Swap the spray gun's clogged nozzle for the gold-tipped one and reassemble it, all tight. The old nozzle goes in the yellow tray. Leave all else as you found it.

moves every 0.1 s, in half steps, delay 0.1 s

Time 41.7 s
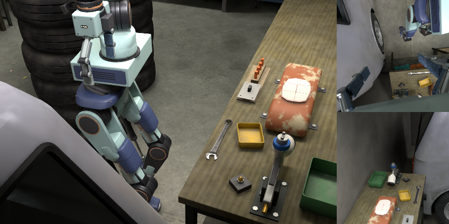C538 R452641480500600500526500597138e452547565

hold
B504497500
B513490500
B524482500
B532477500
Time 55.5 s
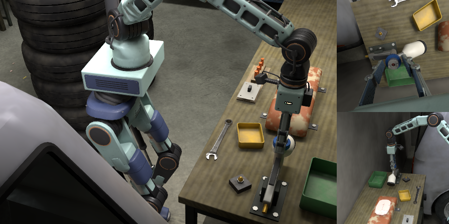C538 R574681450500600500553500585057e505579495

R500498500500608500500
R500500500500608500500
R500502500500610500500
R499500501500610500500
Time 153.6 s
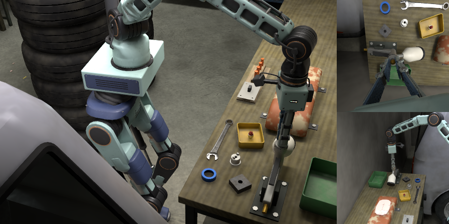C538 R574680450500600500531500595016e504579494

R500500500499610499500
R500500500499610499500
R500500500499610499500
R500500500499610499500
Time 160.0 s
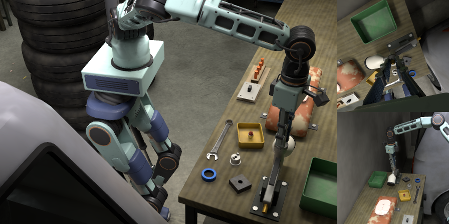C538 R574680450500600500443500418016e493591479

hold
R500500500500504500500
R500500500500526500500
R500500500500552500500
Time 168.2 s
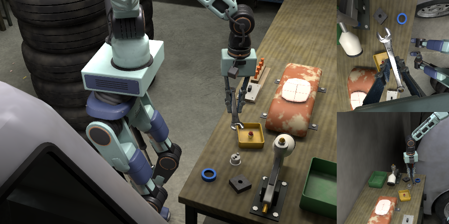C538 R551681488500600500400500498018e478563502

R566490442500464500500
R559498446499466499500
R541500458499480499500
R525500471
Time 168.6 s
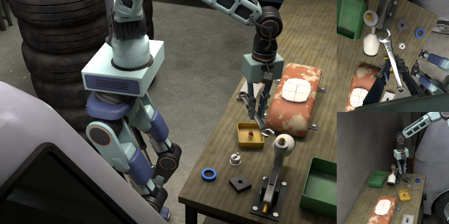C538 R563679477500600501403500475018e485572492

R510500485
hold
hold
hold
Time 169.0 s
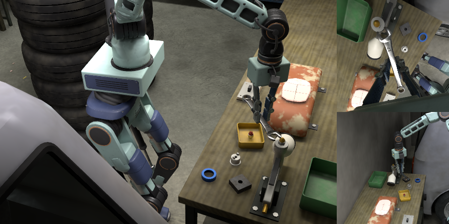C538 R565680475500600500403500475018e486573491

R504498493
R510498488
R512498483
R510500482
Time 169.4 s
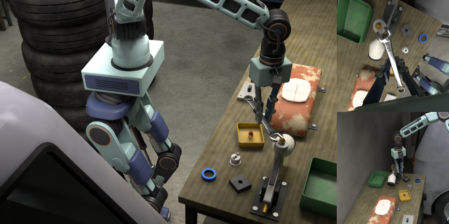C538 R566679473500600500403500475018e487575490

R510498482
R509498483
hold
hold
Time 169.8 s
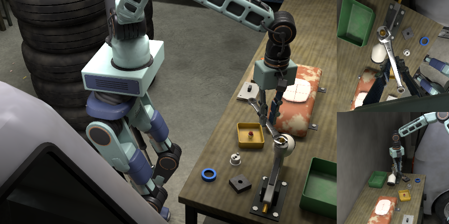C538 R568679470500600500403500475018e488576489

R500500500
hold
R501500501500502500500
R507498502500510500500
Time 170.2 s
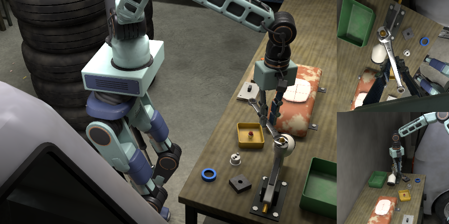C538 R568679470500600500403500476018e489576489

R511498503500516500500
R510500502500512500500
R507500502
hold
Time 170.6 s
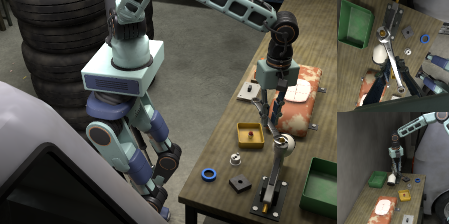C538 R569679470500600500402500482018e490576489

hold
R510500502499510499500
R514500503499516499500
R513498502501514499500
R507498502
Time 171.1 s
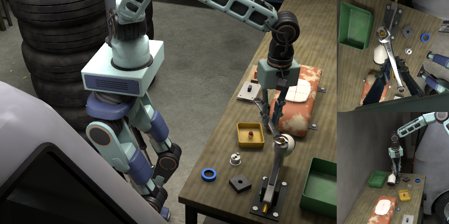C538 R570679470500600499401500488018e491576490

hold
hold
R510500502499510499500
R514498503499516499500
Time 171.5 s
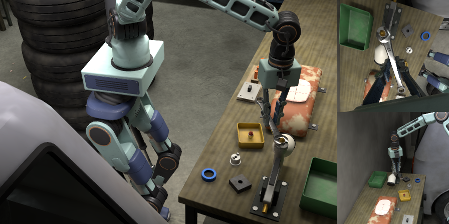C538 R571679471500600500400500491018e492576490

R513498502501512499500
R507498502501506499500
hold
hold
R510498502499510499500
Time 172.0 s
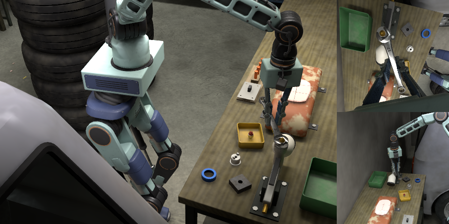C538 R572679471500600500400500496018e493577490

R514498500499514499500
R513498502500512497500
R513498502500510497500
hold
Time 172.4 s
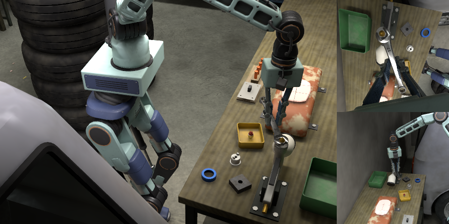C538 R572679471499600500400499499018e494577490

hold
R504498502500498497500e490502493
R497498503500488497500e483500491
R491498514501488499500
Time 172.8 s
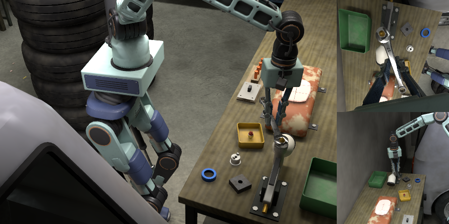C538 R572679471499600499400499497018e492577489

R488498528
R485500536
R478500541500500500500
R459498544500510500500
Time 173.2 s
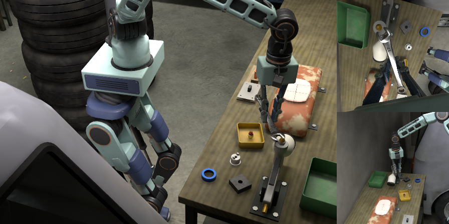C538 R569680477500600500400500493018e489573492

R441500551501520499500
R425506555501526499500
R414514557501528501500
R417534555501526501500
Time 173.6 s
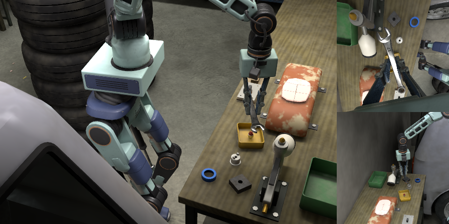C538 R555681488501600499400501508018e480562503

R425558549501526501500
R443580538501526501500
R460592527501526501500
R476600518500526500500
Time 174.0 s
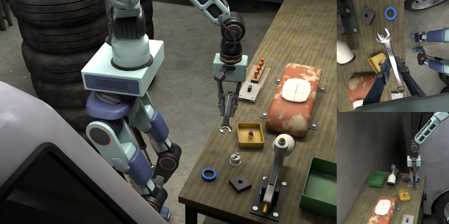C538 R541694497500600500404500528018e481561505

R486604511500524500500
R494592506500514500500
R497576500e554542473
R500552497e537532484
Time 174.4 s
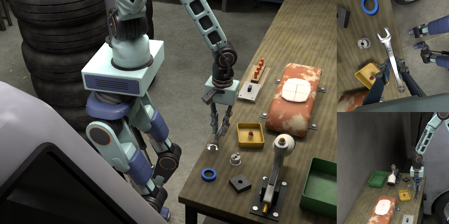C538 R538716499500600500409500541018e495570498

R501530499e524518493
R501510501e510506499
hold
hold
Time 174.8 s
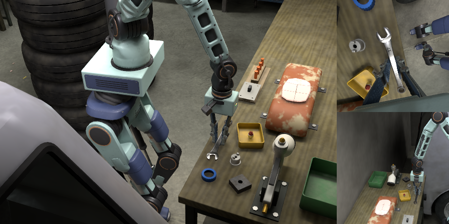C538 R538722499500600500409500541018e498573497

R500500500500502500513
hold
R500500500500500500500
R497502500
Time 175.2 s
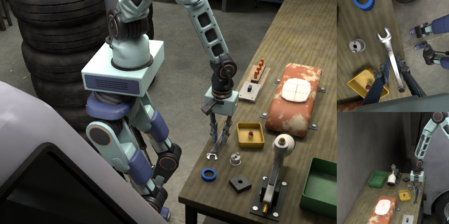C538 R538722499500600500409500542031e498573497

hold
hold
R500488500
R500474497500498500513
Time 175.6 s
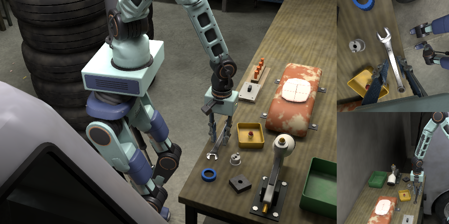C538 R538722499500600500409500541031e497572497

R506456486500490500500
R512448469500482500500
R524460444500478500500
R531482426500476500500
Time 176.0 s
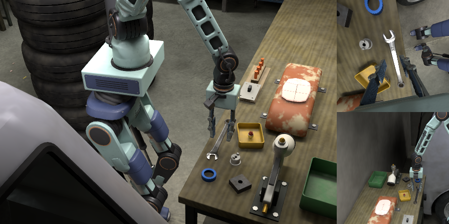C538 R540712495500600500406501533044e489570496

R536496416500476500500
R531500423500478500500
R524500441500478500500
R516500465500478500500
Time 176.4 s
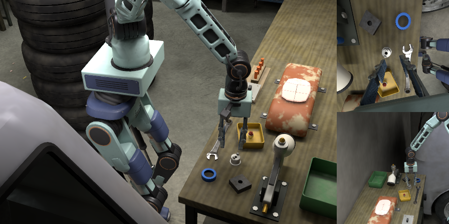C538 R547711478500600500401500516044e487577487

R509500483497486500500
hold
hold
hold
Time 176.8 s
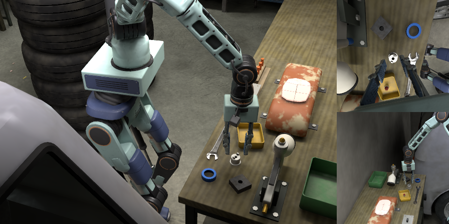C538 R548711475500600500400500508044e487579486

R500510500
R501520501
R501530501
R500532500
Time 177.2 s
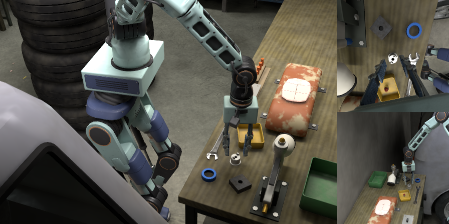C538 R548714475500600500400500508044e489581485

R500526500
R500518500
R500510500
hold
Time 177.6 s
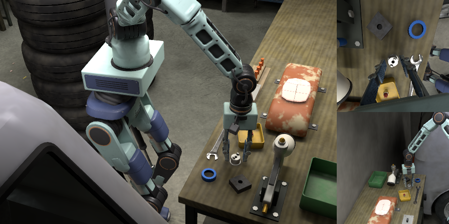C538 R548719475500600500400500508044e491583484

hold
R499500501500500500460
R500500500500500500460
R500500500500500500460
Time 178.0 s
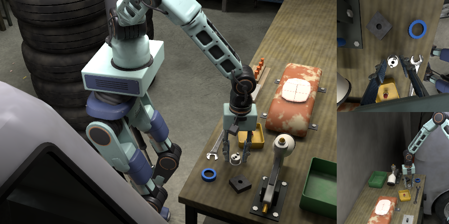C538 R548719475500600500400500508033e491583484

R500500500500500500467
hold
hold
hold
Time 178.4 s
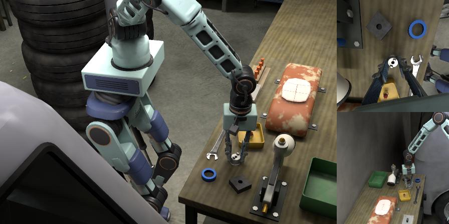C538 R548719475500600500400500508028e491583484

hold
R500484500e487496498
R500464500500498500500e479486504
R501438499500494500500
R503418497500490500500
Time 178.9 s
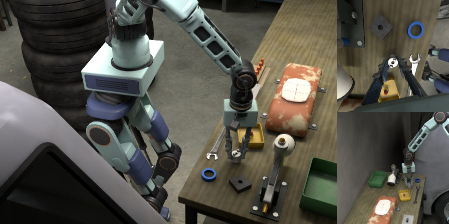C538 R549712475500600499400500506028e487579485

R506406494501490501500
R510402490501490501500
R516406485501488501500
R522406479500488500500
